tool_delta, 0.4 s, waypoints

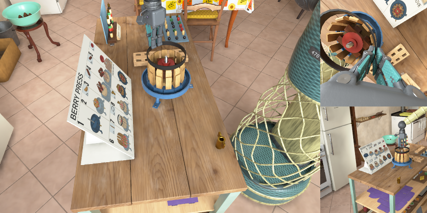R -28 513 768, 3 100 -3, -59 4 81, 7. Base. Camera 726, -1 77 64, 100 1 0

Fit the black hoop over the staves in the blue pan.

R501500512502502500493
